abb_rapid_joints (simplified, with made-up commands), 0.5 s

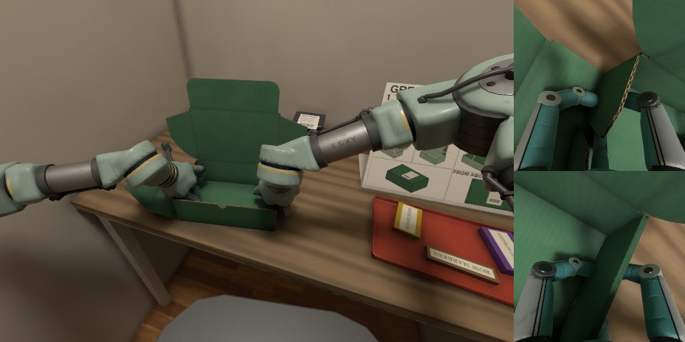R joints 112 7 -118 107 -130 76 -5, 536 17 817, 51 1 -86, 0 -100 -1, 7, tips 0 -15 134, 6 7 129, -6 7 129. L joints 83 59 -87 123 -152 83 13, 549 258 814, 61 -8 -79, 65 -52 56, 0, tips 0 8 132, 10 -5 132, -5 -1 132. Torso joints 201. Base. Head 8 38. Camera 110 14 1249, 77 11 -63, 14 -99 0
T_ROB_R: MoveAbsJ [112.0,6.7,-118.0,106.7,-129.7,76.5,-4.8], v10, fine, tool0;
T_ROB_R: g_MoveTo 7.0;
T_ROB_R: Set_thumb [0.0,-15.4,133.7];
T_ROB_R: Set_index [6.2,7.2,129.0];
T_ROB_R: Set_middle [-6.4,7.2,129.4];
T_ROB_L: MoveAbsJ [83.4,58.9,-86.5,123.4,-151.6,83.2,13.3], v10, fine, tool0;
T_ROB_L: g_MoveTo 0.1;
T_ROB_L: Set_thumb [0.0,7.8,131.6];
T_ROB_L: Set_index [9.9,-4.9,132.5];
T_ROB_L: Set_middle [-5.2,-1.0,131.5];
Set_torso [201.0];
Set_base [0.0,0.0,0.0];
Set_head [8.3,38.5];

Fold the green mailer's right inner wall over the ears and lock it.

T_ROB_R: MoveAbsJ [108.9,5.5,-120.2,105.9,-133.6,75.7,-2.1], v40, fine, tool0;
T_ROB_R: g_MoveTo 0.0;
T_ROB_R: Set_thumb [0.0,-5.6,126.6];
T_ROB_R: Set_index [1.1,0.8,124.3];
T_ROB_R: Set_middle [-1.1,0.8,124.6];
T_ROB_L: MoveAbsJ [82.4,59.1,-86.6,123.2,-152.6,81.9,13.7], v10, fine, tool0;
T_ROB_L: g_MoveTo 12.3;
T_ROB_L: Set_thumb [0.0,-7.9,117.8];
T_ROB_L: Set_index [-13.1,10.2,109.4];
T_ROB_L: Set_middle [17.8,5.2,110.5];
Set_head [8.4,38.5];
